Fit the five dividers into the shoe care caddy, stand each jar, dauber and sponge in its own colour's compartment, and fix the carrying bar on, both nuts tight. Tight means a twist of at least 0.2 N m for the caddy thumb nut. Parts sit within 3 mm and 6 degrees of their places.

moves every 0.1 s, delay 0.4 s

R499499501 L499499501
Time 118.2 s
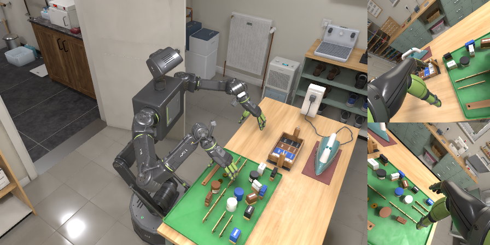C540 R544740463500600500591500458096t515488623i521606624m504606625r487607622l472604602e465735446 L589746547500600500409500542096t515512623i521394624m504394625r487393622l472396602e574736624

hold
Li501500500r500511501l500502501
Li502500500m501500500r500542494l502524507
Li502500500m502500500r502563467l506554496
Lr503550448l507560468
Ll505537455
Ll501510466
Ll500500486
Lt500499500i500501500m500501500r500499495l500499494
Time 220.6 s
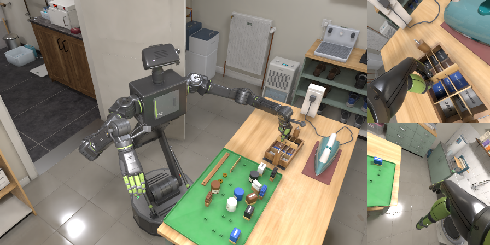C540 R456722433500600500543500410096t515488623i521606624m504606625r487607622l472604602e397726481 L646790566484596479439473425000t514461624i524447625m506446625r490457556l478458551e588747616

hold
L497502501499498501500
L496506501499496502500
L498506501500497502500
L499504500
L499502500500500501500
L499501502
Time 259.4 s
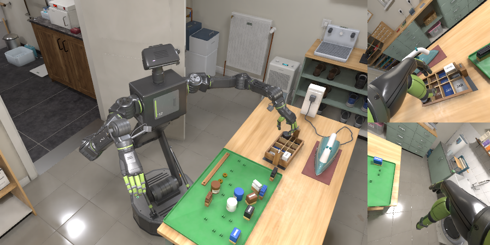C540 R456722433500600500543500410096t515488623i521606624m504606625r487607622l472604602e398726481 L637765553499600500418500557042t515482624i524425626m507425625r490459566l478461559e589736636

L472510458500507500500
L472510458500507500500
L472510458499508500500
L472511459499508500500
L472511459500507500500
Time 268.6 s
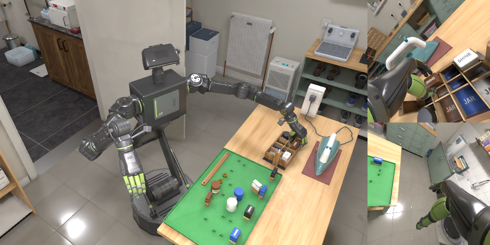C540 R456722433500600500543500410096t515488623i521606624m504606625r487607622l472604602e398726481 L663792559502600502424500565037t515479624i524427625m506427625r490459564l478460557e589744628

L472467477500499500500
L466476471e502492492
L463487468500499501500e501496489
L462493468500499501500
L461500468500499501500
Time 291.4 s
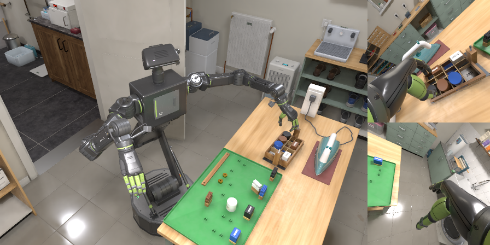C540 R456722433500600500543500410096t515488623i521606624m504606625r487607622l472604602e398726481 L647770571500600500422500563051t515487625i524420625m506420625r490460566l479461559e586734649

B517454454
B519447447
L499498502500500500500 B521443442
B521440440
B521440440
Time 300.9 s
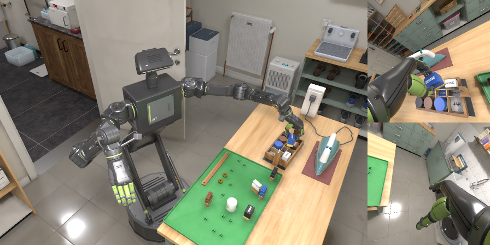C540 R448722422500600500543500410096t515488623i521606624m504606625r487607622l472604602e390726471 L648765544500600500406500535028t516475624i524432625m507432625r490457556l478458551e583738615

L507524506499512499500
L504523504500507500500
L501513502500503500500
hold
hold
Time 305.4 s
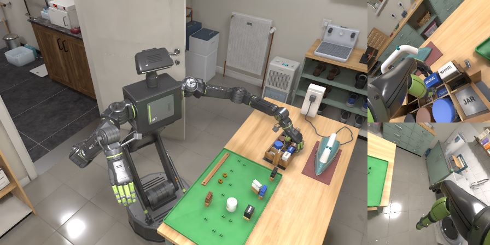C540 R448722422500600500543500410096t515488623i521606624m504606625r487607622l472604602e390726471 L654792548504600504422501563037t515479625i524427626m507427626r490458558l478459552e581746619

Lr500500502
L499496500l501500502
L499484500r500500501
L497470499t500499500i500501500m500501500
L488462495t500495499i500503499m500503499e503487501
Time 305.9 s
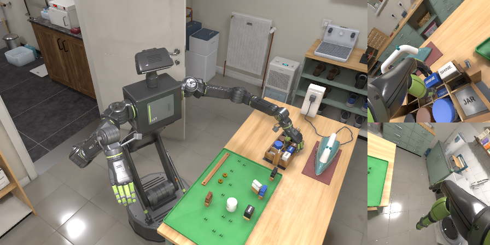C540 R448722422500600500543500410096t515488623i521606624m504606625r487607622l472604602e390726471 L654792548504600504422501563037t515479624i523427626m507427626r490459565l478461558e581746619

L476462488500499500500t500497500i500503500m500503500e503487501
L465474479t500496499m500502499e501494500
L458488473500498501500t500501500i500499500m500499500
L455497471t500501500i501500500m500500501
L454501471500498501500m500500501
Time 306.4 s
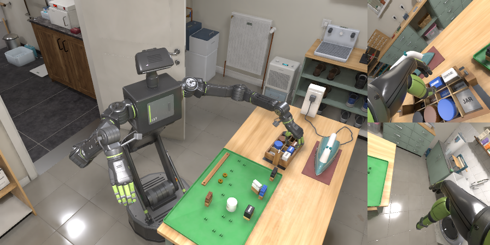C540 R448722422500600500543500410096t515488623i521606624m504606625r487607622l472604602e390726471 L650779546504600503422501562032t515477624i523429625m507429625r490459566l479461559e582742619

L454503472500498501500
L454503472
L455503471500499501500i499500500
L455503471499498501500e499505474
L454502471499498501500
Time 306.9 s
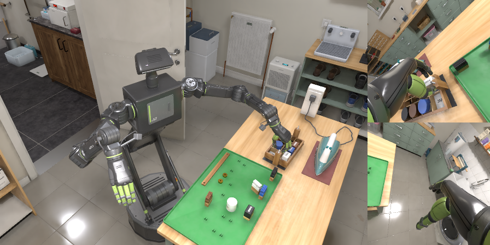C540 R448722422500600500543500410096t515488623i521606624m504606625r487607622l472604602e390726471 L625775529503600503419501559031t515476624i524430625m507430626r490459566l479461559e582743615

L454502472500498501500
L455503472500498501500
L455503471
L455502471500499501500
L455502472500498501500
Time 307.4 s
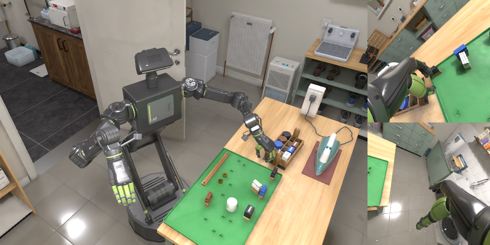C540 R448722422500600500543500410096t515488623i521606624m504606625r487607622l472604602e390726471 L602777515502600502418501557031t515476624i523430625m507430626r490459566l479461559e582746605

L455503473500498501500
L455503472499498501500e482503461
L455503472e480501461
L455503472500498500500e476502461
L455503473500498501500e473502462
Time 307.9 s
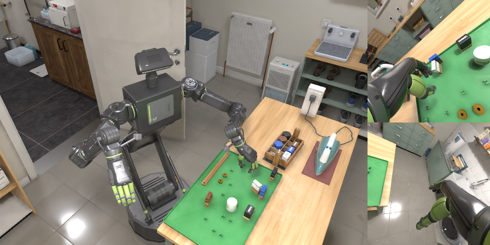C540 R448722422500600500543500410096t515488623i521606624m504606625r487607622l472604602e390726471 L574779497501600502416500554031t515476624i523430625m507430626r490459566l479461559e574752581

L455502472499498501500e471499463
L455502472e471493465
L456502474500499500500e471489467
L462502477500498501500e471490471
L469502481499498501500
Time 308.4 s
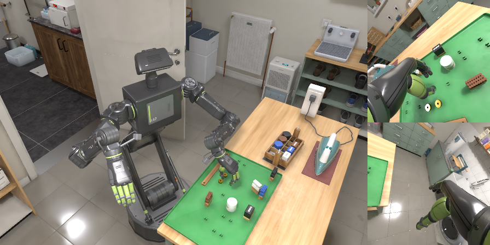C540 R448722421500600500543500410096t515488623i521606624m504606625r487607622l472604602e390726471 L549781480500600501414499550031t515476624i523430625m507430626r490459566l479461559e561753559

L482500490
hold
L501499502
hold
hold
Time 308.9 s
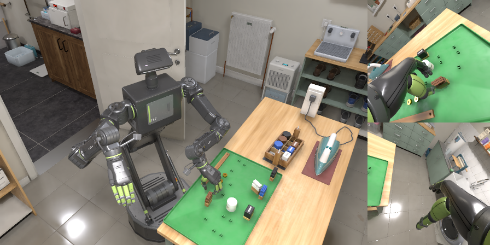C540 R448722421500600500543500410096t515488623i521606624m504606625r487607622l472604602e390726471 L530782468500600501412499548031t515476624i523430625m507430626r490459566l479461559e548749546

hold
hold
L501499502
hold
hold
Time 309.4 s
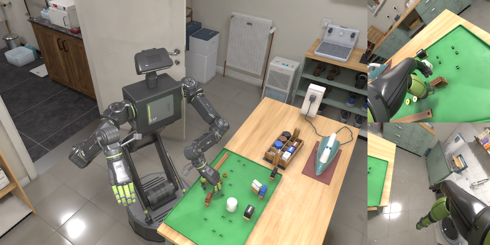C540 R448722422500600500543500410096t515488623i521606624m504606625r487607622l472604602e390726471 L531783468500600501412499548031t515476624i523430625m507430626r490459566l479461559e548749546

L500499501
hold
L501504501
L502512501
L503517501499500499500t500489501i500511500m500506500
L502518501
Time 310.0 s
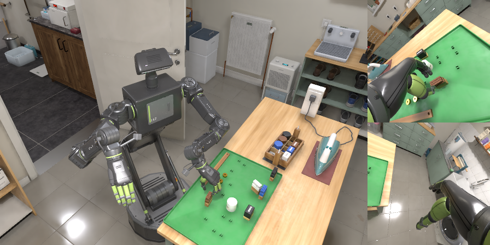C540 R448722422500600500543500410096t515488623i521606624m504606625r487607622l472604602e390726471 L531783468500600501412499548031t515476624i523430625m507430626r490459566l479461559e548749546

L501513502t500495500i500506500m500506500
L500505502t500499499m500506499
Lt500493498i500504499m500502499
Lt501488497i499506498m500502498r500500498l500500498
Lt501485496i499508498m499504498r500500497
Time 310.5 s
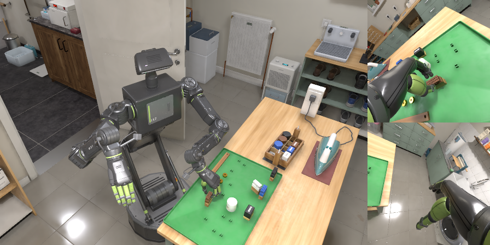C540 R448722422500600500543500410096t515488623i521606624m504606625r487607622l472604602e390726471 L531790468500600500412500548019t515470625i524438626m507435626r490459566l479461559e547753547

Lt501487496l501500497
Lr500500497
Li499508497r500500497l501499498
Ll500500498
L502491502r500500497l500500498
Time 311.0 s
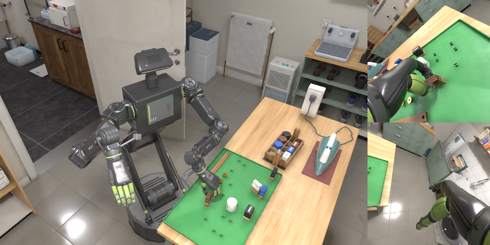C540 R448722422500600500543500410096t515488623i521606624m504606625r487607622l472604602e390726471 L531791468500600500412500548015t515468624i524438626m506437625r490459563l479461557e547753548

L504476504
L509464508r500499497l500499498e511481500
L517458515500501500500e522470506
L526461522e531464514
L534470527500501500500t502488497r499499499l500499499e534475524
L538479531500502500500e532490530
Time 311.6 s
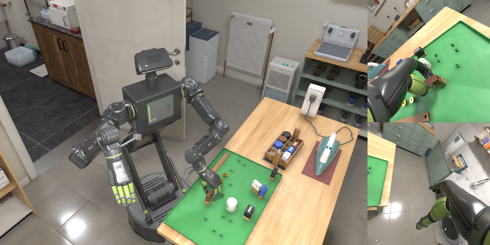C540 R448722421500600500543500410096t515488623i521606624m504606625r487607622l472604602e390726471 L533785469500600500412500548015t515468624i524439626m506437625r490459559l479460553e550749548

L540485532e530496534
L541490532500501500500r500499499l500500499e527497535
L541494533500502500500e525499538
L541496533e523499541
L541497533500501500500
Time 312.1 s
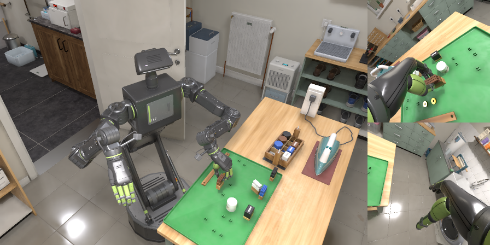C540 R448722422500600500543500410096t515488623i521606624m504606625r487607622l472604602e390726471 L547770480501600500413501550016t515468624i524439625m506437625r490458557l478458552e565739558

L541497533500502500500
L541497534
L542497534500501499500
L541497533500501499500
L541497533500502500500
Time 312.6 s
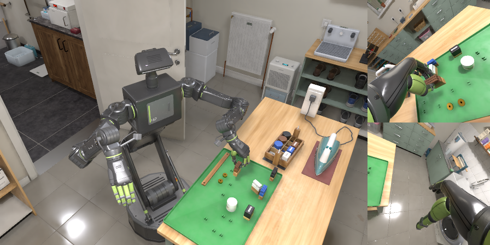C540 R448722422500600500543500410096t515488623i521606624m504606625r487607622l472604602e390726471 L570767498501600500415501552016t515468625i524439625m506437625r490457556l478458551e578738580

L541496533t503487496m500504498
L541496533500501500500
L541497533500502499500
L541497533
L541496533500501500500
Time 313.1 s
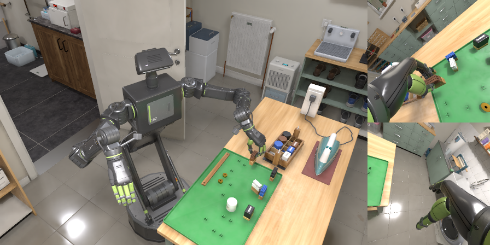C540 R448722422500600500543500410096t515488623i521606624m504606625r487607622l472604602e390726471 L595765517501600500417501555016t515468625i524439625m506437625r490457556l478458551e584737608

L541496533500501500500
L540496532499502499500
L540497532
L541497533500501499500i498509498
L540498533500502500500
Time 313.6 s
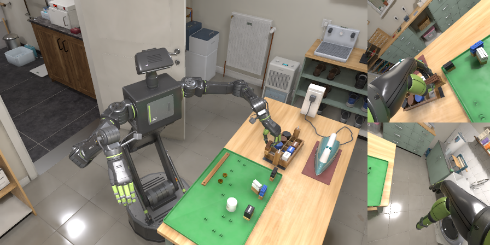C540 R448722422500600500543500410096t515488623i521606624m504606625r487607622l472604602e390726471 L619764535501600500418500558015t515468624i524438626m506437625r490457556l478458551e583735624

L539501532e499496505
L538508531500501499500e499497504
L536517529
L527525522500501499500
L514529512
